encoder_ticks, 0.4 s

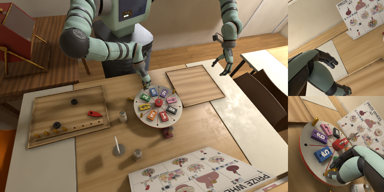R joints 90 57 -105 131 59 -92 145, 424 -149 96, 0 -1 -100, 99 -11 0, 5, tips 12 30 104, 18 48 105, 3 48 106. L joints 96 64 -98 86 -88 32 -158, 622 193 192, -7 -29 -96, -97 26 -1, 57, tips 13 -4 104, 18 -74 105, 4 -74 105. Torso joints 217. Base. Camera 765 -479 706, -40 39 -83, 62 78 7
3067,2692,853,3543,2716,1004,3695,5,12,30,104,18,48,105,3,48,106,3137,2782,929,3026,1045,2417,250,57,13,-4,104,18,-74,105,4,-74,105,217,0,0,2048

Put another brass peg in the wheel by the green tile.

3060,2687,851,3539,2709,1003,3697,0,12,37,102,17,43,104,4,43,104,3137,2782,929,3026,1045,2417,249,58,13,-4,104,18,-74,105,4,-74,105,217,0,0,2048
